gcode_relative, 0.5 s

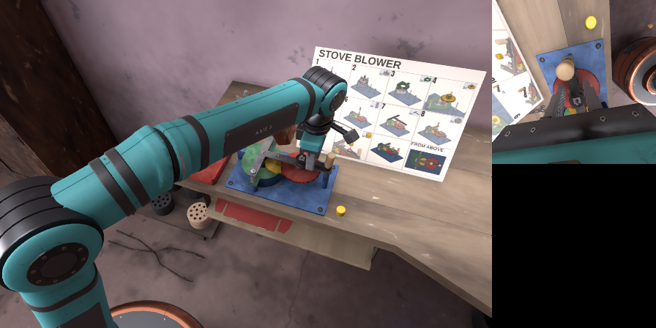R 741 -134 913, 0 0 -100, -96 -28 0, 34. Camera 235 -382 1583, 45 44 -77, 63 -78 -7

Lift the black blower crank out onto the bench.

G91 G1 X-0.3 Y-1.0 Z4.7 A0.1 B-0.2 C0.1 S0.0
